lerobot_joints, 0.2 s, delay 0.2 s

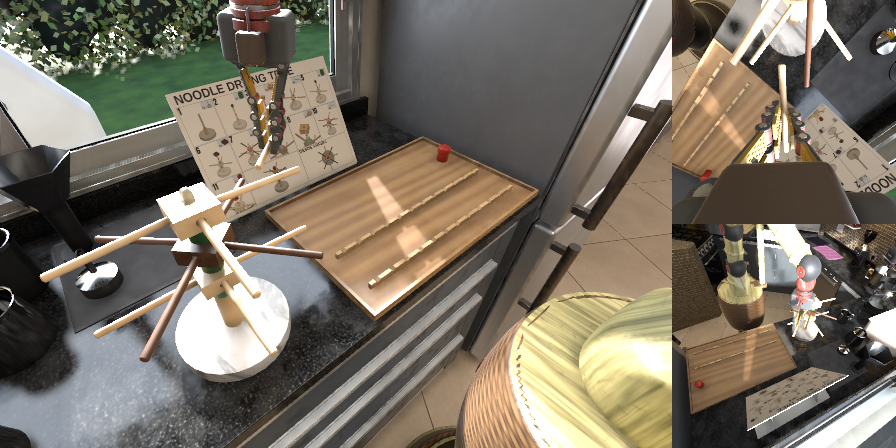R joints -19 11 19 85 1 62 -120, 596 197 271, 4 3 -100, 66 75 5, 9. Torso joints 262. Camera 115 404 536, 61 -43 -67, -58 -81 -1
{"j1.pos": -18.7, "j2.pos": 10.8, "j3.pos": 18.6, "j4.pos": 85.4, "j5.pos": 1.1, "j6.pos": 62.2, "j7.pos": -120.2, "grip.pos": 7, "t1.pos": 261.9}

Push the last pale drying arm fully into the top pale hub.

{"j1.pos": -27.6, "j2.pos": 22.4, "j3.pos": 14.2, "j4.pos": 71.6, "j5.pos": 0.5, "j6.pos": 70.8, "j7.pos": -140.4, "grip.pos": 0, "t1.pos": 261.8}
